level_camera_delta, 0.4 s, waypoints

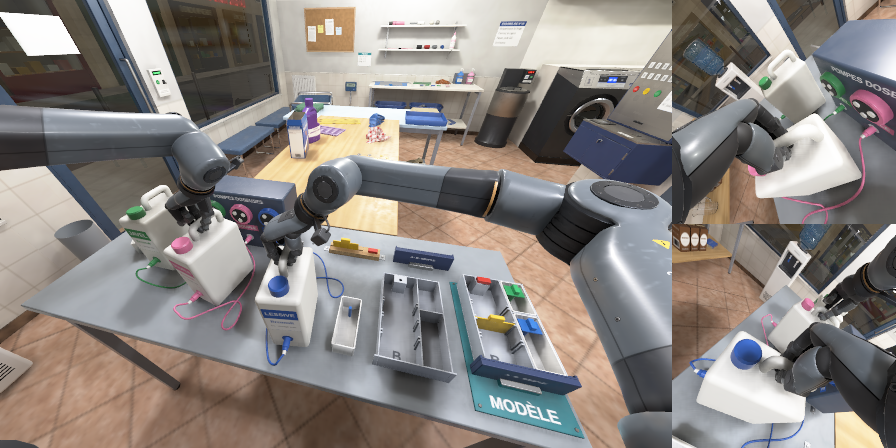R -108 376 329, 0 100 0, -98 0 18, 0, tips 17 41 122, 24 52 124, 6 46 121, -14 43 57. L -339 367 440, 0 100 -1, 96 -1 -29, 0, tips 15 -41 120, 24 -52 124, 6 -48 124, -14 -43 56. Base. Camera 1481, 0 64 77, 100 0 0

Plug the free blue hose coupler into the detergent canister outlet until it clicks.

R502500499500500499500t499495500i501505500m500507500r500500500 L500477487500500501500t508462476i498523488m500521485r500500500
